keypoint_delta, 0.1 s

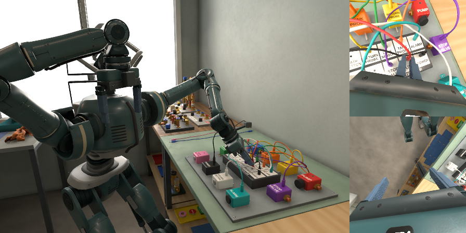R -149 152 591, 0 100 0, 55 0 83, 110. L 297 433 820, 60 79 -15, -24 0 -97, 10. Base. Camera 519, -1 27 96, 100 3 0

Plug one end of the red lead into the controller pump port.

L500508500503500510498500490 B500500500
